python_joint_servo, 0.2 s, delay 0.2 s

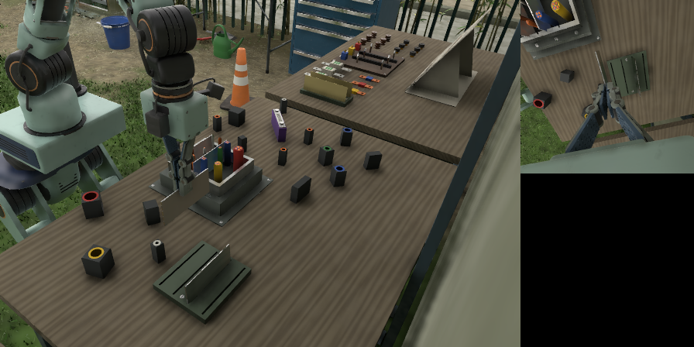R joints -15 25 -33 92 15 66 -108, 528 -82 188, 1 0 -100, 100 -5 1, 1. Torso joints 336. Base. Camera 936 -522 660, -39 70 -60, 86 52 5
arm.servo_j([-0.269, 0.439, -0.578, 1.610, 0.260, 1.155, -1.885])
arm.gripper.move(0.001)
torso.move(0.336)
base.move(0.000, 0.000, 0.000)

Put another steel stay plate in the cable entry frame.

arm.servo_j([-0.472, 0.318, -0.560, 1.711, 0.186, 1.157, -1.657])
arm.gripper.move(0.000)
